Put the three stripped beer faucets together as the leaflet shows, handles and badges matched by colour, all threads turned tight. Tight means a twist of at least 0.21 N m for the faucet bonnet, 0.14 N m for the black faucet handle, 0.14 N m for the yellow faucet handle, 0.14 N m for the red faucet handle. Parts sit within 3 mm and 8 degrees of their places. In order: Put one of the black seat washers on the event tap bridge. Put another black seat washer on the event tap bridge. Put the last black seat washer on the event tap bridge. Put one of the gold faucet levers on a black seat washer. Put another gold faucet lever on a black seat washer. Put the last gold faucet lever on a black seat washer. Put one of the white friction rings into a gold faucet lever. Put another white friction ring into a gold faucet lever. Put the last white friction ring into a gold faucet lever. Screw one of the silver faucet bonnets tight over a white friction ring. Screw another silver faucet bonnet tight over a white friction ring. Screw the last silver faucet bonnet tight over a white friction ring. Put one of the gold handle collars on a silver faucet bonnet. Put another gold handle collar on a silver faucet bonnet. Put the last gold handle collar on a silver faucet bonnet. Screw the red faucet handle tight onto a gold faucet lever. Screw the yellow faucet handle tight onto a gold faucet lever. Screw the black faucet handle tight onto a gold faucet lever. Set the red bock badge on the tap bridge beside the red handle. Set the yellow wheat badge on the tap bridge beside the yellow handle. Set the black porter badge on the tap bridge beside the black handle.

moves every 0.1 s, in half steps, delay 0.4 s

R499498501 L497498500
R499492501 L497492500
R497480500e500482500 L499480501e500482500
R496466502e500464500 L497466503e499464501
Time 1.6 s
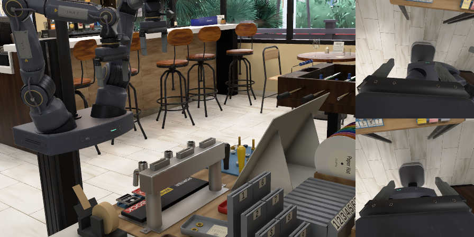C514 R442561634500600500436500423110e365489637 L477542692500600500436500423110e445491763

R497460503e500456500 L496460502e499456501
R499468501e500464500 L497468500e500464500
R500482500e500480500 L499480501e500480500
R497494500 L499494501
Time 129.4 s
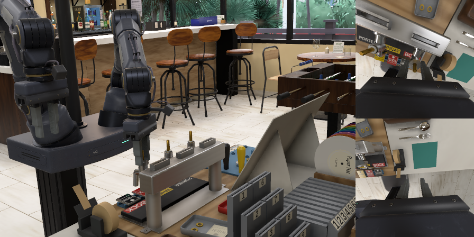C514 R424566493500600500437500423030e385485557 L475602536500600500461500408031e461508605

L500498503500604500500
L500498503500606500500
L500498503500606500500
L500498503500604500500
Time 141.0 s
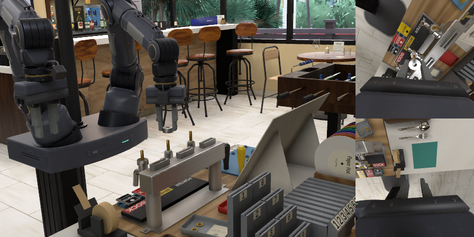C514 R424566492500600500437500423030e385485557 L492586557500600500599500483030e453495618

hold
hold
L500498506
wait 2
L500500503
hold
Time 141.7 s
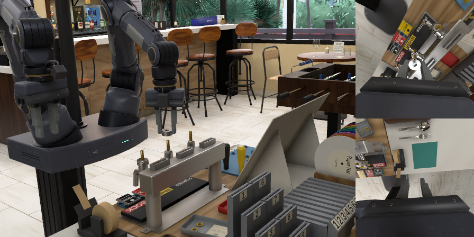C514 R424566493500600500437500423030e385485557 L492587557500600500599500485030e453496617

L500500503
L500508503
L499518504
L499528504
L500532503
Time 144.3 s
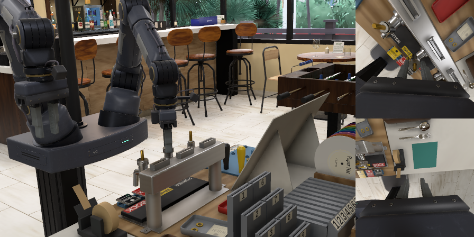C514 R424566493500600500437500423030e385485557 L492601557500600500503500400030e468498618

L502502504500614500500
L500502503500612500500
L500502503500612500500
L502502504500614500500
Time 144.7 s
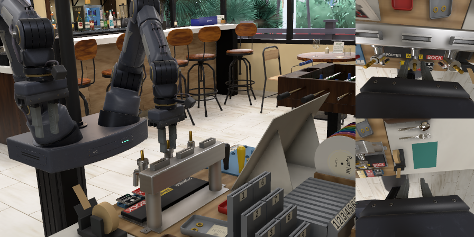C514 R424566493500600500437500423030e385485557 L492601557500600500428500431030e477498621

L502502504500614500500
L500502503500614500500
L500502503500614500500
L500502503500610500500
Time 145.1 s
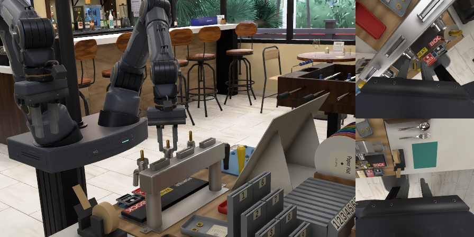C514 R424566493500600500437500423030e385485557 L492601557500600500400500508030e485500623

L500502503500610500500
L500502503500612500500
L500502503500614500500
L500502503500612500500
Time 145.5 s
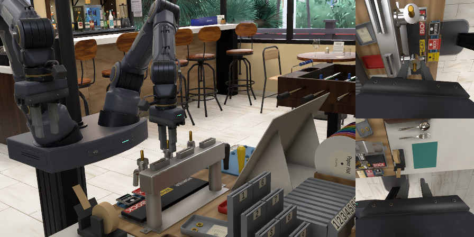C514 R424566493500600500437500423030e385485557 L492601557500600500441500581030e492503625

L500502503500614500500
L500502503500604500511
L500502503500564500500
L500502503500524500500
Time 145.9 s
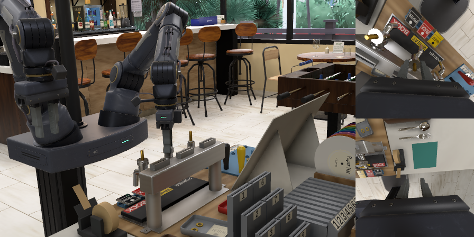C514 R424566493500600500437500423030e385485557 L492601557500600500520500598030e498507627

hold
hold
hold
hold
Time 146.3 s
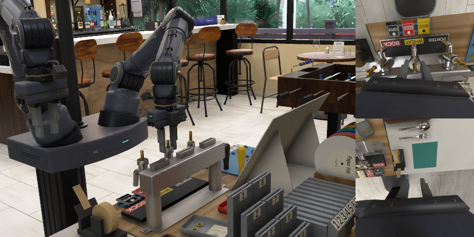C514 R424566493500600500437500423030e385485557 L492601557500600500578500563030e503511628

hold
L500498503500450500500
L500498503500402500500
L500498503499386499500
L500498503499384499500
L500498503500386500500
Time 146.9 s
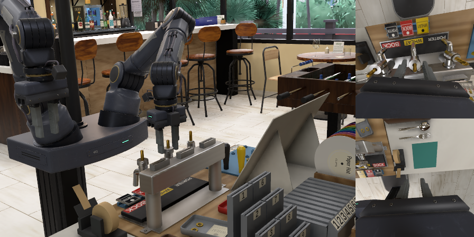C514 R424566493500600500437500423030e385485557 L492601557500600500579500561041e503511628

L500498503500386500500
L500498503500384500500
L499498504500386500500
L499498501500386500500
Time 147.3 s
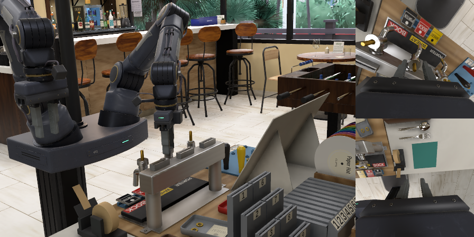C514 R424566493500600500437500423030e385485557 L492601557500600500512500599041e498507627

L499498501500384500500
L500500503500384500500
L499500504500384500500
L499498504500386500500
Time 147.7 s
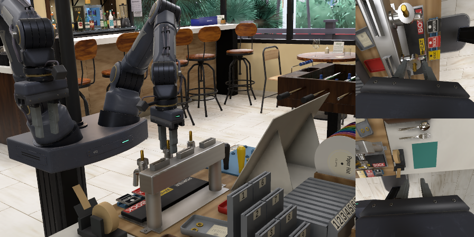C514 R424566493500600500437500423030e385485557 L492601557500600500432500573041e491503625

L500498503500384500500
L500498503499386499500
L499500501499384499500
L500498503500386500500
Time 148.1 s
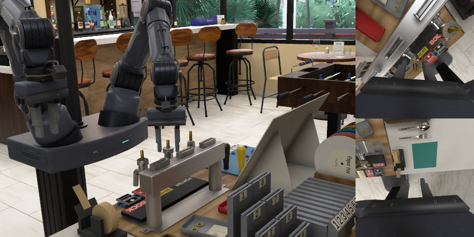C514 R424566493500600500437500423030e385485557 L492601557500600501400500494041e484500623

L500498503500384500500
L500498503500384500500
L499500504500384500500
L500500503500384500500
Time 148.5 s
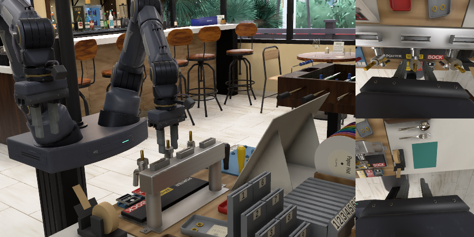C514 R424566493500600500437500423030e385485557 L492601557500600500440500420041e475498620

L499498501500384500500
L499498501499386499500
L500498503499386499500
L499500504500386500500
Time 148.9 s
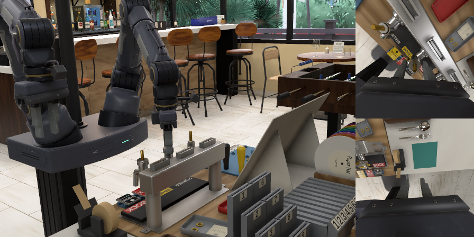C514 R424566493500600500437500423030e385485557 L492601557500600501523501403041e467498617

L500500503500394500460
L500498503500432500460
L500498503500476500460
L500498503499498499500
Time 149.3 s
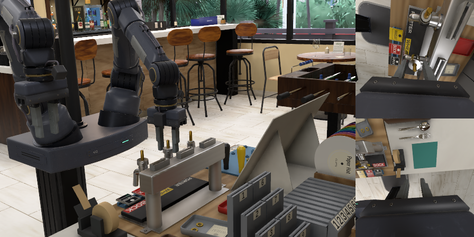C514 R424566493500600500437500423030e385485557 L492601557500600500590500456041e458499613

L500500503499500499465
hold
hold
hold
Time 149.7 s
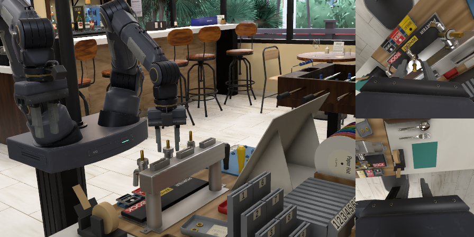C514 R424566493500600500437500423030e385485557 L492601557500600500600500506035e453501611

L500500503500550500500
L500500503500598500500
L500500503500612500500
L500500503500614500500
L500500503500614500500
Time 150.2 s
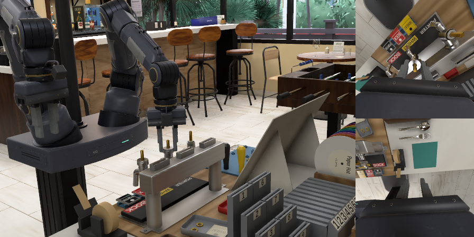C514 R424566493500600500437500423030e385485557 L492601557500600500600500501031e453501611

L500500503500614500500
L500500503500616500500
L500500503500616500500
L499500504500614500500
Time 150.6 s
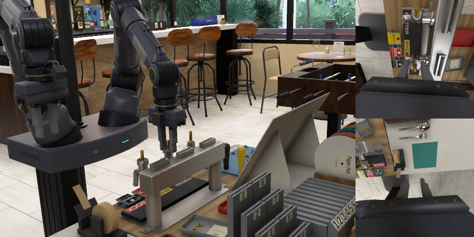C514 R424566493500600500437500423030e385485557 L492601557500600500566500425031e461499615

L499500504500616500500
L499500504501616501500e536504511
L499500504501614501500
L499500504500616500500
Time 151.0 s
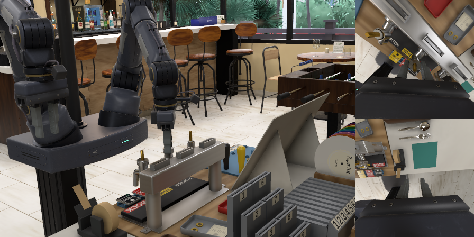C514 R424566493500600500437500423030e385485557 L492601557501600500486500401030e470498618

L500500506500616500500
L500500506500614500500
L500500506500614500500
L500500506501616499500
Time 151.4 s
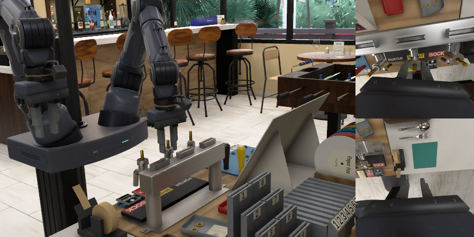C514 R424566493500600500437500423030e385485557 L492601557500600500415500448030e478499621

L500500506501616499500
L502500504500614500500
L502500504500616500500
L502500504500614500500
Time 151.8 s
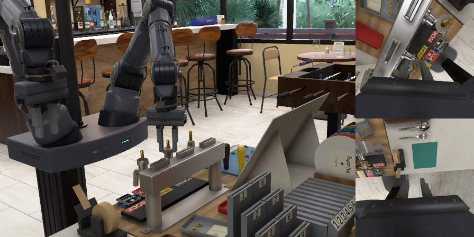C514 R424566492500600500437500423030e385485557 L492601557500600499405500533030e486501624

L502500504500616500500
L502500504500614500500
L502500504500614500500
L502500504500616500500
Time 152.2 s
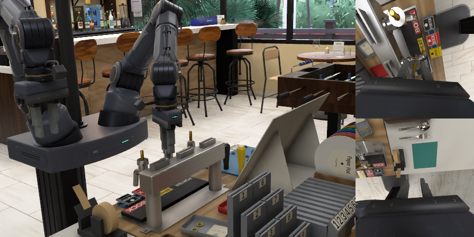C514 R424566493500600500437500423030e385485557 L492601557500600500475500597030e496505626

L502500504499606499511
L502500504499568499500
L502500504500524500500
hold
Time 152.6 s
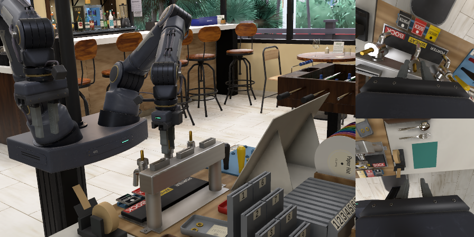C514 R424566493500600500437500423030e385485557 L492601557500600500548500588030e500508628

L499498501500500500500
hold
hold
hold
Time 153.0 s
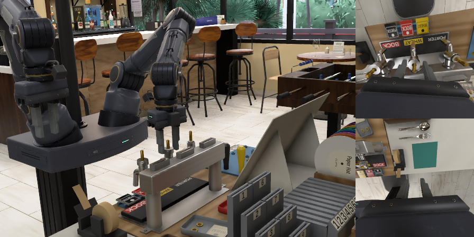C514 R424566493500600500437500423030e385485557 L492602557500600500579500561041e504511629

L499498504500450500500
L499498504500402500500
L499498501500386500500
L499500501500384500500
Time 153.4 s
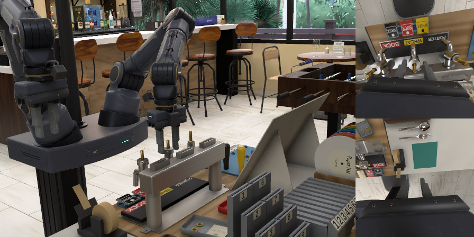C514 R424566493500600500437500423030e385485557 L492602557500600500579500561041e504511628

L500498503500384500500
L500498503500386500500
L499498501500384500500
L500498503500386500500
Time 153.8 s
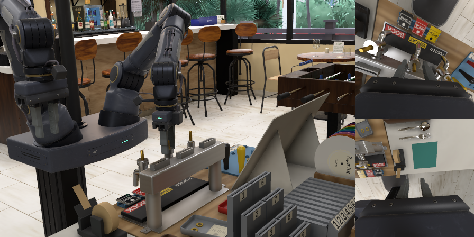C514 R424566493500600500437500423030e385485557 L492602557500600500523500597041e500508627

L500498503500382500500
L500498503500386500500
L500498503500388500500
L500498503500386500500
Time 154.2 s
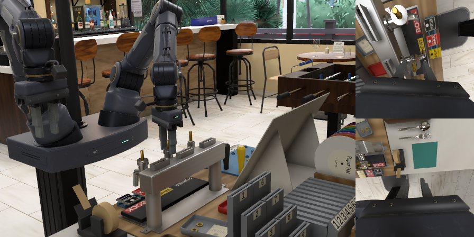C514 R424566493500600500437500423030e385485557 L492602557500600500439500580041e493504626

L499500504500384500500
L497500503500384500500
L500500503500384500500
L500498503500386500500
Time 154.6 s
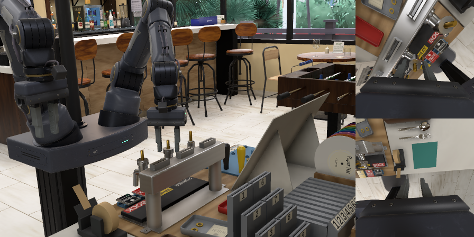C514 R424566493500600500437500423030e385485557 L492601557500600500400500505041e486501623

L500498503500384500500
L499498501500386500500
L500498503500384500500
L500498503500384500500
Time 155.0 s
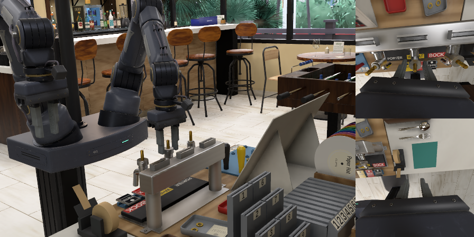C514 R424566493500600500437500423030e385485557 L492602557500600500432500427041e478499621

L500498503500384500500
L500498503500386500500
L499500504500384500500
L497500503499384499500
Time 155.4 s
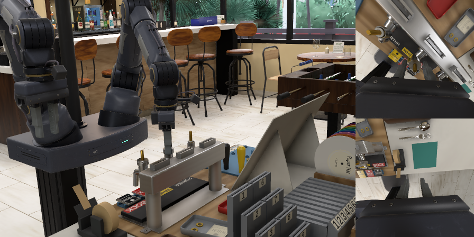C514 R424566493500600500437500423030e385485557 L492602557500600500513500401041e469498618

L500500503499384499500
L500498503500394500460
L500498503500434500460
L500498503500476500460
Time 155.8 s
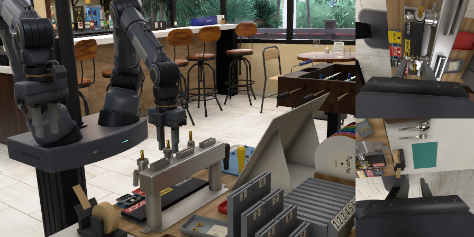C514 R424566493500600500437500423030e385485557 L492602557500600500585500447041e460499614

hold
L500500503500500500490
L500500503500502500490
L500500503500502500490
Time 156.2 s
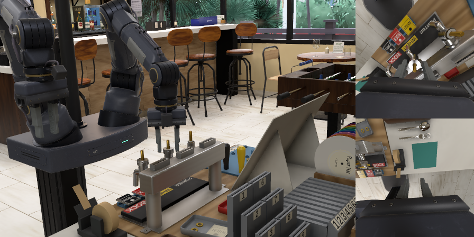C514 R424566493500600500437500423030e385485557 L492601557500600500600500506033e453501611

hold
hold
hold
hold
L500500503500548500500
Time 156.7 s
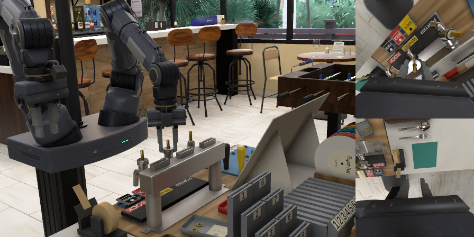C514 R424566493500600500437500423030e385485557 L492601557500600500600500506031e453501611

L500500503500596500500
L500500503500616500500
L500500503500618500500
L500500503500616500500
L500500503499614501500
L500500503499616501500
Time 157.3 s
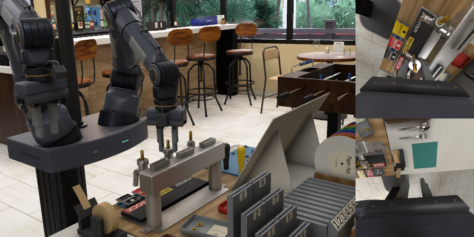C514 R424566493500600500437500423030e385485557 L492601557500600500592500461031e456500612

L500500503500616500500
L499500504500614500500
L499500504500616500500
L499500504500616500500
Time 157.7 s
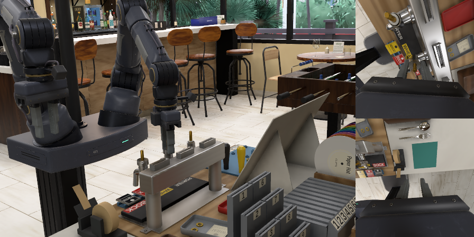C514 R424566493500600500437500423030e385485557 L492602557500600500529500404031e465498616

L499500504500616500500
L499500504500616500500
L500500506500618500500
L500500506500616500500
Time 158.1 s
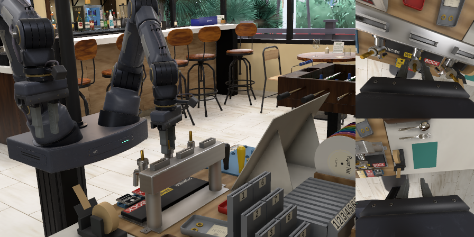C514 R424566492500600500437500423030e385485557 L492602557500600500445500416031e474498620

L500500506500616500500
L500500506501614499500
L500500506501612499500
L500500506501616499500
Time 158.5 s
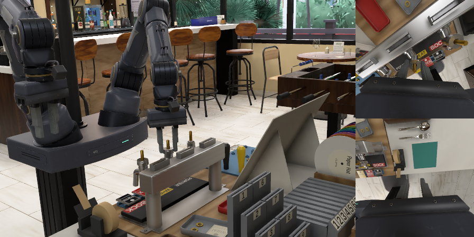C514 R424566492500600500437500423030e385485557 L492602557500600499401500489031e483500623

L502500504500616500500
L502500504500616500500
L502500504500614500500
L502500504500614500500
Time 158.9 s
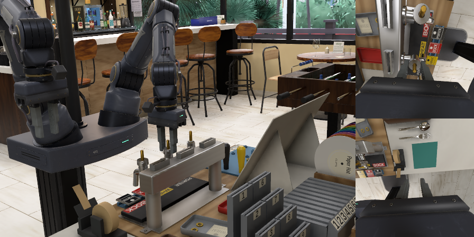C514 R424566493500600500437500423030e385485557 L492602557500600500436500576031e492503625

L502500504500616500500
L502500504500616500500
L502500504500608500511
L502500504500566500500
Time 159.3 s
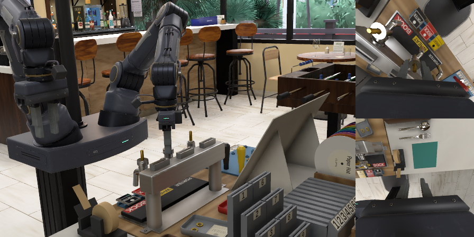C514 R424566493500600500437500423030e385485557 L492602557500600500507500600031e498507627

L502500504500524500500
hold
hold
hold
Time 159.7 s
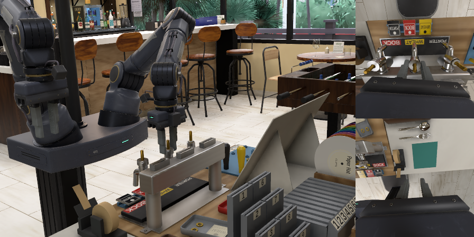C514 R424566493500600500437500423030e385485557 L492602557500600500577500564031e504511628

hold
hold
hold
hold
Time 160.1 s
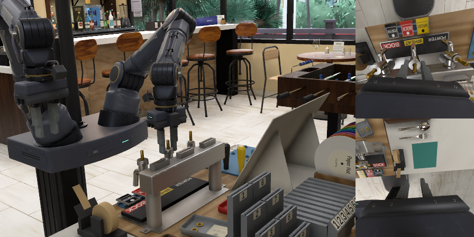C514 R424566493500600500437500423030e385485557 L492602557500600500580500560037e504512628

L499498501
L499498501499492499500
L500498503499452499500
L500498503500410500500
L499498501500390500500
L497498503500390500500
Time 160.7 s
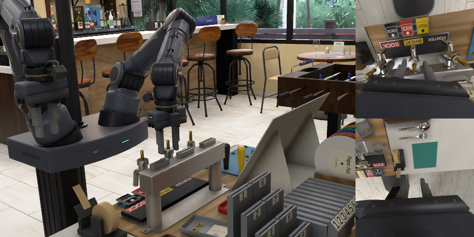C514 R424566493500600500437500423030e385485557 L492602557500600500579500561042e504512628

L499498504500390500500
L500498503500390500500
L500500500500386500500
L500500503500390500500
